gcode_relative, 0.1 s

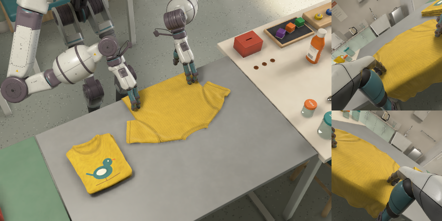R 485 -60 21, 0 0 -100, 100 -3 0, 119, tips 21 -12 152, 30 128 154, 6 127 154. L 490 230 22, -1 0 -100, -100 3 1, 119, tips 21 12 152, 30 -128 154, 6 -128 155. Base. Camera 1600 -558 1432, -53 33 -78, 53 85 -1

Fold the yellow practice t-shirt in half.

T1 G91 G1 X0.0 Y0.0 Z0.0 A0.0 B0.0 C0.0 S118.2
T2 G91 G1 X0.0 Y0.0 Z0.0 A0.0 B0.0 C0.0 S117.0
T2 M100 (thumb) -0.1 -2.1 0.9
T2 M100 (index) 0.0 1.0 1.0
T2 M100 (middle) 0.0 1.8 -0.3
